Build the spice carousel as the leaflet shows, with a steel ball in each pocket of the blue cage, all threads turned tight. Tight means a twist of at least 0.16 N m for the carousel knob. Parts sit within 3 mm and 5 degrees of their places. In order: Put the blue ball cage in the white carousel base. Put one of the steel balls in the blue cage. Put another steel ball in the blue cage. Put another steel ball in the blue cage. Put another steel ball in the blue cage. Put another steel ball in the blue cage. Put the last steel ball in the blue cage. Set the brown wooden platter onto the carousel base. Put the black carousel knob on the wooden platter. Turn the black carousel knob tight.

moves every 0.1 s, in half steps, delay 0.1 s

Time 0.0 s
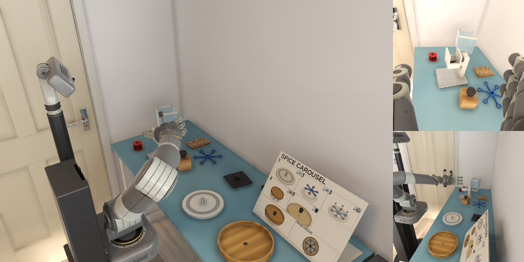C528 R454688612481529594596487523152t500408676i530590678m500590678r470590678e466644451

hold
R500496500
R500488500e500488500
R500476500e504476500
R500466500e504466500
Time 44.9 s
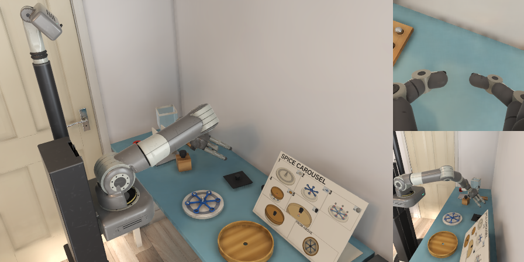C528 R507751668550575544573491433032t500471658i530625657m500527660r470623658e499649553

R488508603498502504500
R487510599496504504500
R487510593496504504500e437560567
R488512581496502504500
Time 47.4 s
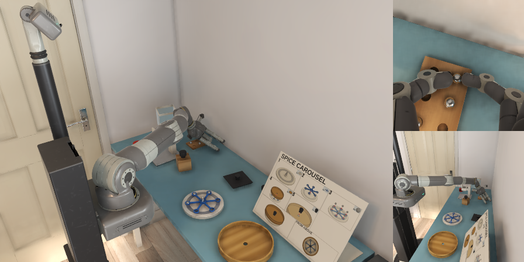C528 R501763708545582536571492430011t500479657i530625657m500514660r470623658e461682588

Rt500500501m500498500
Rt500500499i500499501m500497498r500501499
R502504498t500502498i500495504m500495496r500497503
R500492496i500492507r500493506
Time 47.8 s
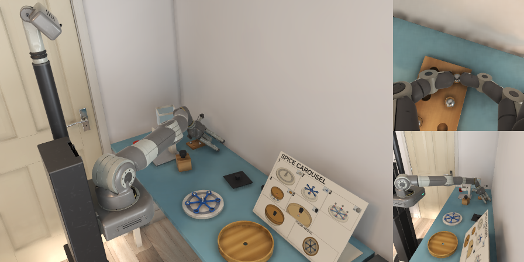C528 R501763708545582536571492430008t500481658i530625657m500512661r470623658e461682587

R499478490500502498500t500504499i500492506m500494497r500492507
R498462474502504498500i500492506m500495498r500493506
R495456458502506498500t500503499m500497499r500496503
R498456444502508496500i500494504r500499500
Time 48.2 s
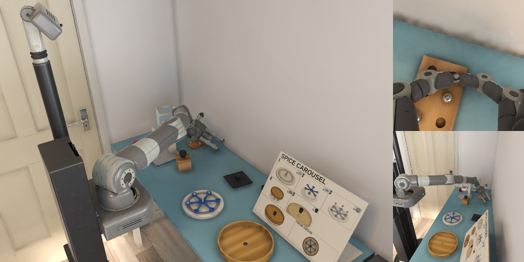C528 R500759705547581536570492429008t500480658i530615665m500512660r470615665e467676585

R493460430502512494500m500496498r500502498
R492466414502514494500m500495498r500503497e551432458
R491470404502516494500i500496502r500504497e547434452
R492476396500516494500t500503498i500495503m500494497r500503498
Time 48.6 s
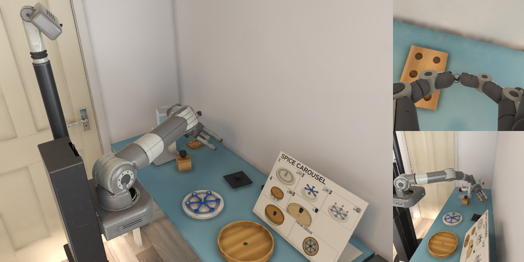C528 R499750690553578534563491423008t500480658i530610668m500512661r470610669e480660576

R490480394498518494500t500504498i500494503r500502498
R490484394498518496500i500494503r500501499
R490486394498518496500e514448467
R492488392498518496500i500497502r500496503e510452469
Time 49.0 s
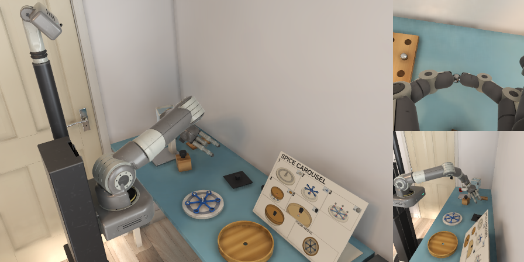C528 R497745667560575528553489416008t500480658i530604672m500512661r470611668e486645567

R490492394498520496500e502452474
R490494394496520496500e496452476
R490496394496518496500i500499501r500500499e494454476
R490496392496518496500e494456476
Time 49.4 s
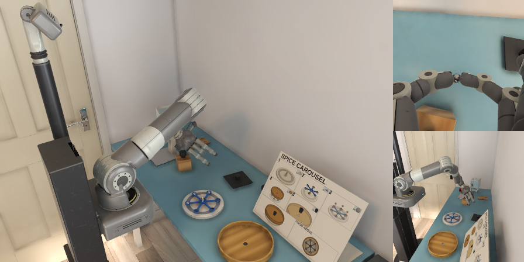C528 R495743644565573520541488410008t500480658i530601673m500512661r470608670e488635560

R492498392496520498500e494460478
R492500394496520500500r500495503e492462479
R490502394494520500500r500492504e493466480
R490504392494520500500e495468480
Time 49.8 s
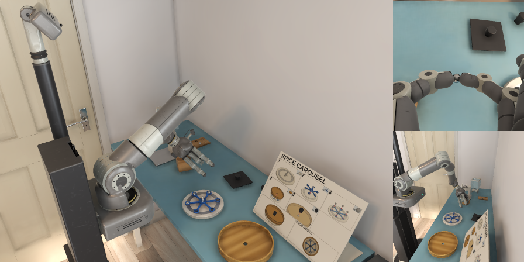C528 R493743620568573510529486405008t500480658i530600674m500512661r470608669e487625554

R490504394496520500500e494470478
R492506394496520502500e496474476
R492508394494520502500e498478478
R492510394494520502500e501482480
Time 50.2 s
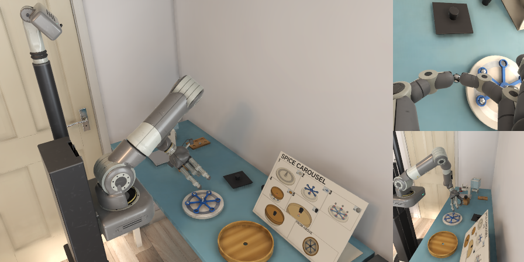C528 R491744597568573499516484403008t500480658i530600674m500512661r470600673e486619548

R490514394494520504500e504486476
R490516396496520506500e510488473
R492520396496520506500e514494473
R493524398496518506500e518502473
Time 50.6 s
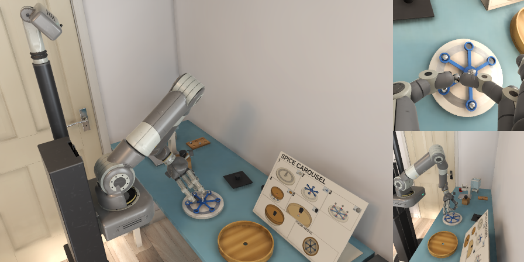C528 R489747573565575487502482402008t500480658i530600674m500512661r470600673e487615543

R493532408497518508500t500503499i500502499m500496498r500502499e522512476
R494536422497516508500i500504497r500504498e527522482
R496536450498510504500i500506496r500506497e524528494
R498528476498504502500i500506496r500507497
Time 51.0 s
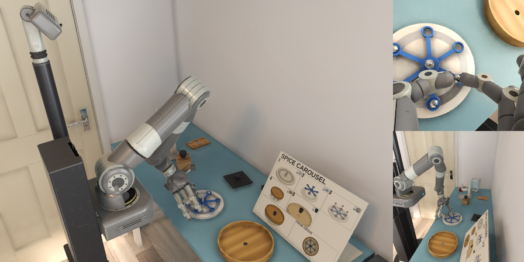C528 R488754553558578478490480403008t500480658i530602673m500512661r470602673e492617537

R497514492i500506497r500506497
R500504498
hold
R500500500
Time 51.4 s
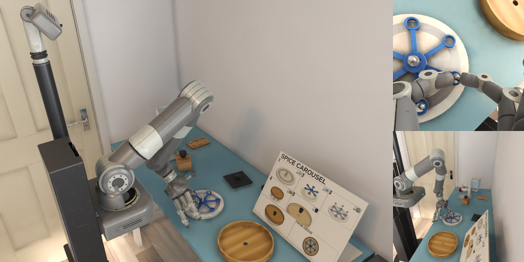C528 R488758550557578477489479403008t500481658i530609669m500512661r470609669e494621538

Rt500502499i500500499m500497499
R498504502t500501500i500500499m500499500
R498508502t500499500i500501500m500501500
Rt500497500i500501500m500502500
R500500502t500496500m500504500
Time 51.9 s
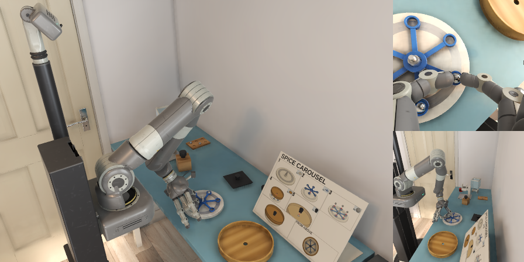C528 R487759550557578476489479403008t500480658i530610668m500512661r470609669e495622539

R500490506500498500500t500495500m500505500
R499478516500494500500t500489500i500507495m500514500r500507495
R501470542502484496500t500492499i500511492m500512499r500511492e484478501
R505468570502474494500t500496499i500512491m500509499r500512491e483484509
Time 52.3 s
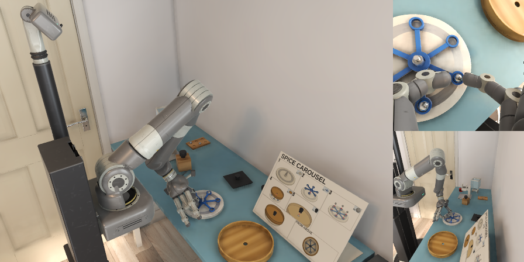C528 R487757552558578478491479403020t500475658i530611668m500518661r470610668e493620538

R510474587502468494500i500508493r500509493e487490513
R515478597504466494500t500501500i500505496m500501500r500505495e493496511
R517482599504464496500i500503497r500503497e498502504
R519484599504462496500i500504496e506506498
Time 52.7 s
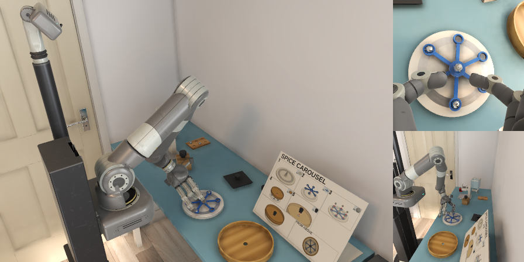C528 R490750570565576493512480403033t500471657i530621660m500527660r470623658e490617541

R521486601504462496500i500502498r500505496e512510493
R523488601506464498500r500505496e517514489
R524488603506464500500e521516484
R522490603506462500500r500501499e523520482
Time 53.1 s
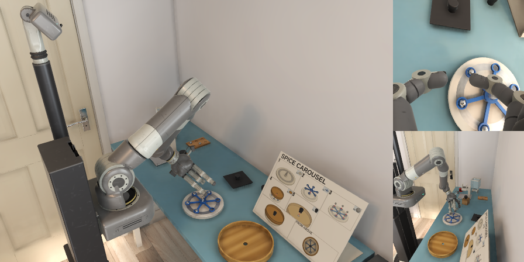C528 R494747593566574512538481409032t500471658i530625657m500527660r470624658e492619540

R520490603506462500500e525524482
R518492603504462500500e525526484
R516494603504462502500e523528488
R511496601504462504500e521530490
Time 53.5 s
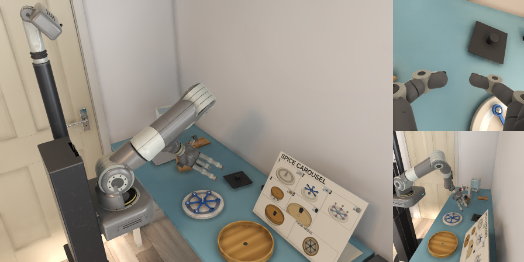C528 R498745616560573532561483423032t500471658i530625657m500527660r470623658e497624537

R506496602504462504500e520530495
R499498600504462504500e516532503
R495502601504462502500e513534509
R491504601504462504500e509534515
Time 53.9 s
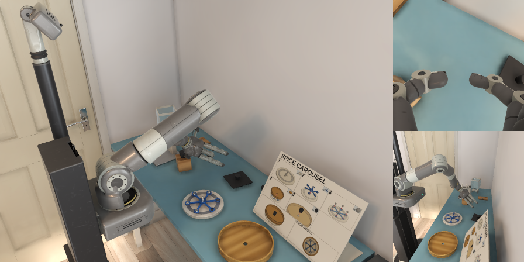C528 R499744639548574548581485443032t500471658i530625657m500527660r470623658e500630538

R483506599502462504500e504532524
R479506600502462504500e498532530
R473510598500462504500e491532539
R471512598500462504500
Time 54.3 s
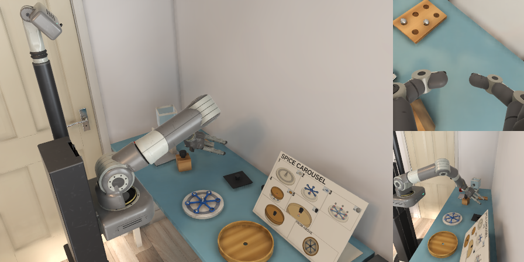C528 R496745662531574560594487467032t500471658i530625657m500527660r470623658e500637544

R467514599500464504500
R463516595500466504500
R464514585500470504500
R471512572500474502500e485548539
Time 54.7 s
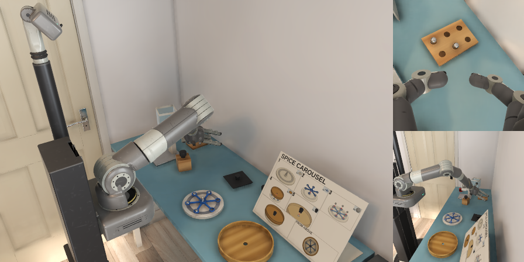C528 R488748683512575565599489494032t500471658i530625657m500527660r470623658e493642557

R475514564500478502500e510584521
R473524566498478502500e506608526
R469530572498476502500
R474534554500482502500
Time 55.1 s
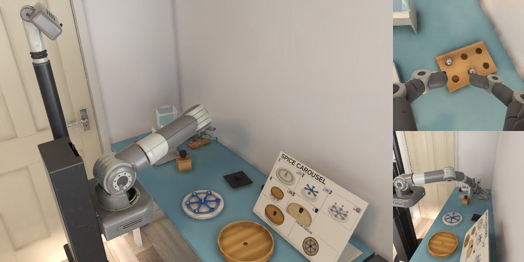C528 R482752699499576565599490513032t500471658i530625657m500527660r470623658e492658565

R488530527502492500500
R497514508502498500500
hold
R500502500
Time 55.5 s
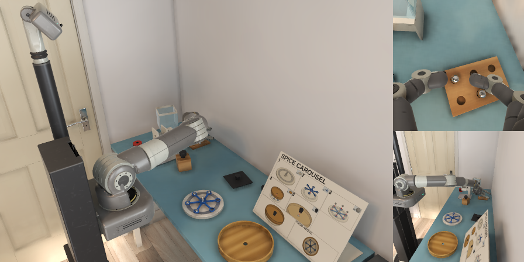C528 R478757706493577564597491522032t500471658i530625657m500527660r470623658e489671569

hold
Rt500503500m500496500
R500508498t500505500m500495500
R500518498m500495500
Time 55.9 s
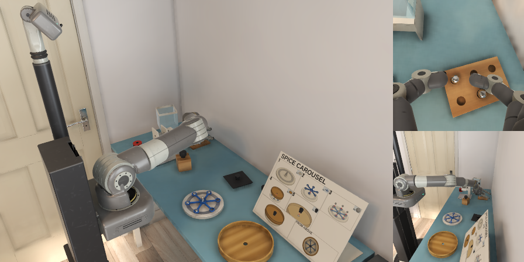C528 R478758706493576564597491521031t500472658i530625657m500526660r470623658e489671569

R500522500m500495500
R500520500t500503500m500495500
R500516498m500495500
R500510498t500503500m500495500
